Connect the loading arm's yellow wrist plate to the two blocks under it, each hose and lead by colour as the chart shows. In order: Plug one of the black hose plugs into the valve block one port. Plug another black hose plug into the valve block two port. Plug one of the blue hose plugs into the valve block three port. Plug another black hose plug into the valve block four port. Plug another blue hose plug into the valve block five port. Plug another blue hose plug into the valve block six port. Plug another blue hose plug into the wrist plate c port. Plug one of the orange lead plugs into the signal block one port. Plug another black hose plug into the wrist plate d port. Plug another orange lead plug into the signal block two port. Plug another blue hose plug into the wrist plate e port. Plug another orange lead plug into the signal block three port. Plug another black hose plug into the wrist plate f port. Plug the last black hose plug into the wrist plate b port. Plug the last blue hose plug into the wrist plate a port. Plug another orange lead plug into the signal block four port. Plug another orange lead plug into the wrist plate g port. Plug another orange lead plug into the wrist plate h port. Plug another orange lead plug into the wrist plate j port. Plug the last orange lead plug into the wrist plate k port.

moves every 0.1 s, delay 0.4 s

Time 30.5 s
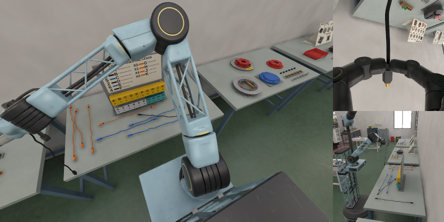C551 R345608325418552526459480411002t500486658i530620661m500511660r470620661e494542370

R533555540496511497500e511523523
R534553540495511497500e512523522
R534553541494510496500e515524522
R534553540494509495500e518525523
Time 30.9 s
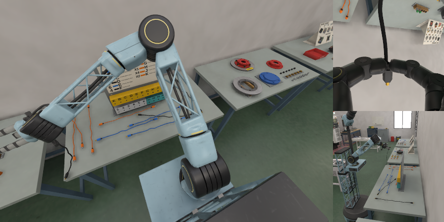C551 R349631338425554537444477420002t500486658i530620661m500511660r470620661e489553377

R534553541493509495500e520526523
R534552541493509495500r500499500e522526522
R534552541492508495500i500499500e525528521
R533552540491506494500e529528521
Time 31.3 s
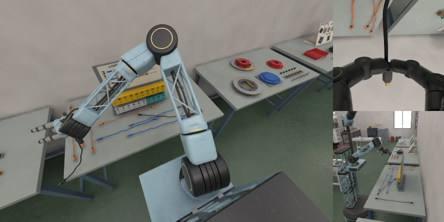C551 R362651352432559543434474430002t500486658i530620661m500511660r470620661e494561384

R534552541487504492500
R534551542483503490500
R534551541480502490500r500505496e536515511
R533549539480500490500e531516509
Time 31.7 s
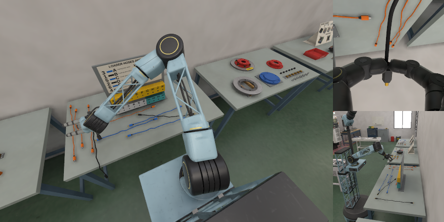C551 R378676372442569543423472443002t500486658i530618663m500511660r470615665e507575396

R530542535481499491500i500506495r500506495e524515507
R527535530482498491500e521518508
R521530529484498493500e515522508
R510524530488498495500i500506495r500505496e507524508
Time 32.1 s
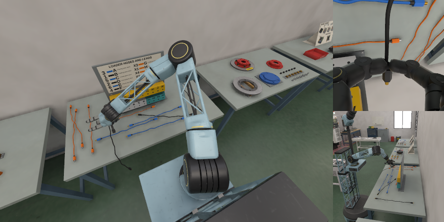C551 R391696386453583529418470452002t500486658i530614666m500511660r470614666e518581401

R501516526493498497500
R498508514497499498500
hold
hold
